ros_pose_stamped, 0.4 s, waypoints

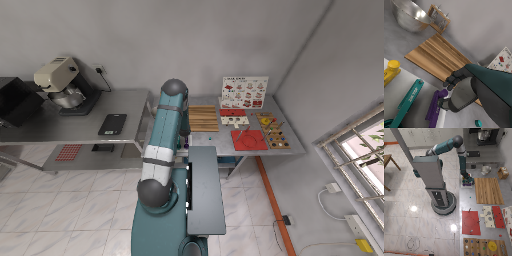R -16 -484 62, 0 0 -100, -19 -98 0, 31, tips 15 24 124, 24 69 125, 7 70 125. Base. Head -90 53. Camera -60 99 922, 0 -60 -80, -100 0 0
pose: {position: {x: -0.0161, y: -0.4839, z: 0.0624}, orientation: {x: -0.996, y: 0.093, z: 0.000, w: 0.001}}
gripper: {position: 0.0307}
thumb: {thumb_x: 0.0153, thumb_y: 0.0238, thumb_z: 0.1242}
index: {index_x: 0.0237, index_y: 0.0692, index_z: 0.1253}
middle: {middle_x: 0.0066, middle_y: 0.0699, middle_z: 0.1252}
base: {forward: 0.0000, left: 0.0000, turn_left: 0.000}
head: {pan: -1.572, tilt: 0.925}

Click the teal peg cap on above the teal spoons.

pose: {position: {x: -0.0258, y: -0.4818, z: 0.0949}, orientation: {x: -0.995, y: 0.102, z: 0.000, w: 0.001}}
gripper: {position: 0.0305}
thumb: {thumb_x: 0.0147, thumb_y: 0.0235, thumb_z: 0.1244}
index: {index_x: 0.0236, index_y: 0.0694, index_z: 0.1253}
middle: {middle_x: 0.0059, middle_y: 0.0695, middle_z: 0.1247}
